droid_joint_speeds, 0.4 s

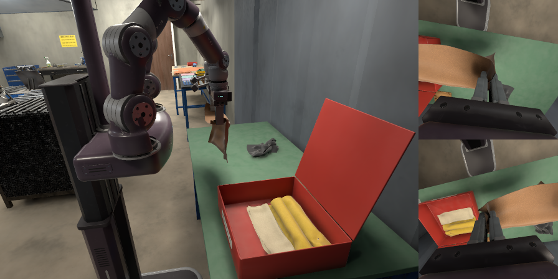R joints -42 9 30 95 0 45 43, 334 55 331, -1 -1 -100, 2 100 -1, 11. L joints 12 5 18 123 0 35 -14, 341 251 329, -1 0 -100, 2 100 0, 11. Torso joints 891. Base. Camera 191 -802 631, 11 91 -40, 99 -13 -4

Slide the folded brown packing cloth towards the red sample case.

[0.04, -0.05, 0.02, 0.05, 0.02, -0.03, -0.05, 0.92, -0.07, -0.02, 0.00, 0.01, -0.02, 0.01, 0.09, 0.93, 0.000, 0.000, 0.075, -0.013]
